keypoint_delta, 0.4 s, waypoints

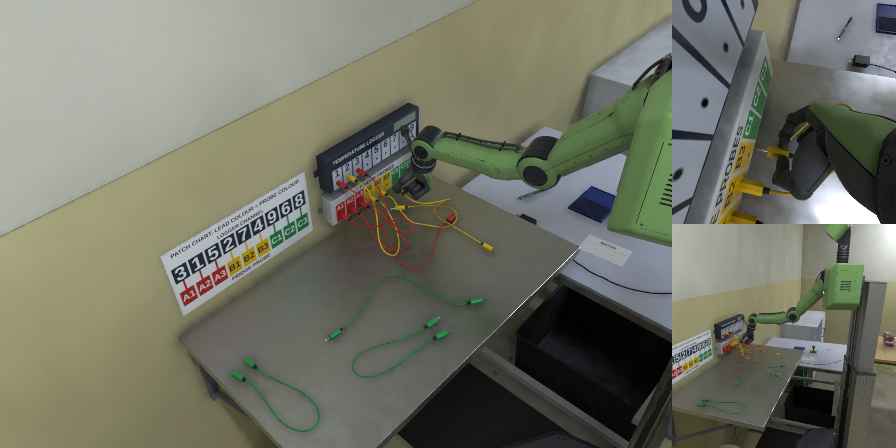R 96 967 1244, -67 74 -1, 65 59 48, 1, tips 18 34 107, 25 56 108, 7 46 62, -10 44 56. Base. Camera 1030, -5 65 76, 100 8 0

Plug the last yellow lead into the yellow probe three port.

R490494498502502502496497498t504513493i496489493m500500500r500500498 B500500500
